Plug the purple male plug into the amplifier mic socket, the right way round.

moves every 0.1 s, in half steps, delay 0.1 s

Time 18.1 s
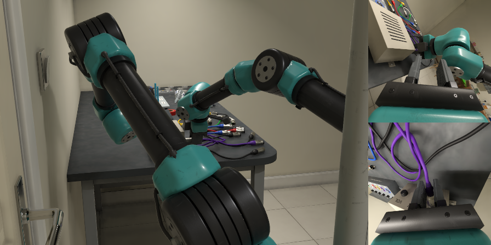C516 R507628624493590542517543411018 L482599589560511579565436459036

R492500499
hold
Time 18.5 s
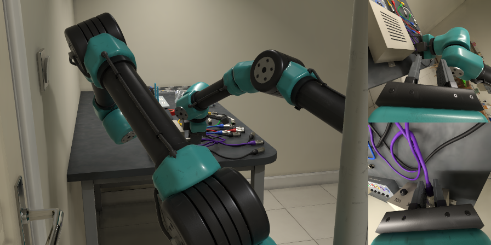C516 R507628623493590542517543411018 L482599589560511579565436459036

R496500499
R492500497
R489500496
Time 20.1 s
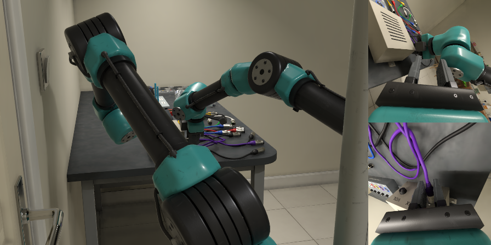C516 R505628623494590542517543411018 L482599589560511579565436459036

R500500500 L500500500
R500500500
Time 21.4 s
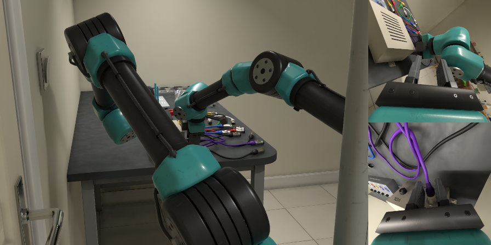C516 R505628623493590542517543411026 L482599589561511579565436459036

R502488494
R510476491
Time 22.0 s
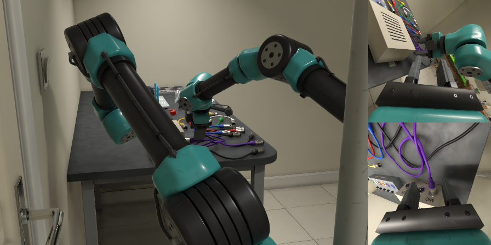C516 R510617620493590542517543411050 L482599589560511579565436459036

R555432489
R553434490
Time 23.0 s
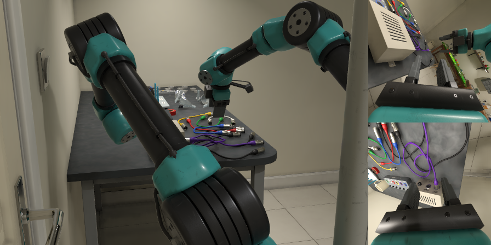C516 R526598617493590542517543411050 L482599589560511579565436459036

hold
hold
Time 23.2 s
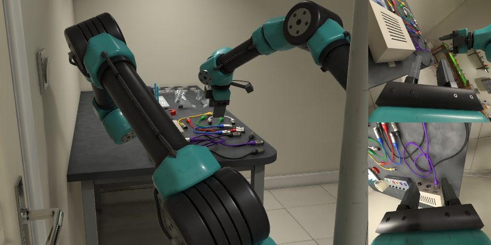C516 R526598617493590542517543411050 L482599589560511579565436459036

hold
hold
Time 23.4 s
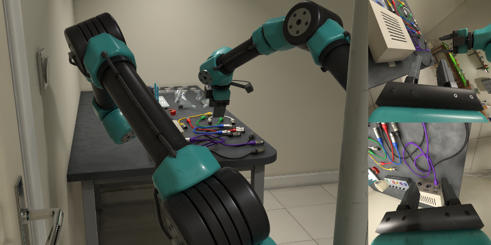C516 R526598617493590542517543411050 L482599589560511579565436459036

hold
hold
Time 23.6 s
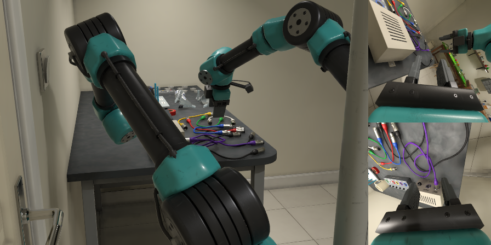C516 R526598617493590542517543411050 L482599589560511579565436459036

done
